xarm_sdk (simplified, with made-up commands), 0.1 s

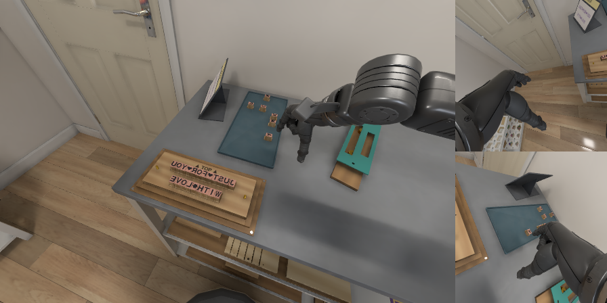R 473 -248 92, 0 0 -100, 100 10 0, 64, tips 15 -7 124, 15 101 125, 7 43 74, -10 40 66, -21 39 60. L 385 333 276, 0 0 -100, -100 0 0, 96, tips 15 12 123, 21 -106 124, 4 -106 125, -13 -107 122, -28 -104 102. Base. Head -12 35. Camera 198 -18 405, 64 -17 -75, -20 -98 5
right.set_servo_cartesian([473.2, -248.3, 91.7, -179.9, 0.0, 95.5])
right.set_gripper_position(565)
right.move_thumb(14.6, -6.8, 124.1)
right.move_index(14.6, 100.8, 125.3)
right.move_middle(6.5, 43.3, 73.9)
right.move_ring(-9.8, 39.9, 65.9)
right.move_little(-21.1, 38.7, 59.9)
left.set_servo_cartesian([384.9, 333.0, 276.5, 179.9, -0.2, -90.0])
left.set_gripper_position(850)
left.move_thumb(15.0, 12.0, 123.1)
left.move_index(21.1, -105.7, 124.2)
left.move_middle(4.0, -106.2, 125.3)
left.move_ring(-12.6, -106.9, 121.5)
left.move_little(-28.1, -104.4, 102.2)
base.move(0.0, 0.0, 0.0)
head.move(-11.7, 35.1)

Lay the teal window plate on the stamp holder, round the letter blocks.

right.set_servo_cartesian([479.2, -313.1, 91.0, -180.1, 0.0, 104.0])
right.set_gripper_position(564)
right.move_thumb(14.7, -6.8, 124.1)
right.move_index(14.7, 100.7, 125.5)
right.move_middle(6.1, 43.3, 73.8)
right.move_ring(-9.9, 40.2, 65.4)
right.move_little(-20.8, 38.6, 60.0)
left.set_servo_cartesian([384.9, 332.9, 276.5, 179.9, -0.1, -90.0])
base.move(-0.2, -0.1, 0.0)
head.move(-11.6, 35.0)
